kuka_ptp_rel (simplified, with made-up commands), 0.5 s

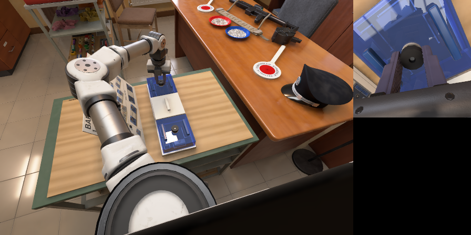R joints -25 97 107 71 77 76 -23, 860 -97 103, 0 0 -100, -34 -94 0, 29. Torso joints 608. Base. Camera 239 -19 668, 54 -15 -83, -26 -97 0

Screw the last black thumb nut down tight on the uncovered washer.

PTP_REL {A1 -0.45, A2 -2.07, A3 -3.00, A4 -0.19, A5 3.10, A6 2.14, A7 61.29}
GRIP(0.0)
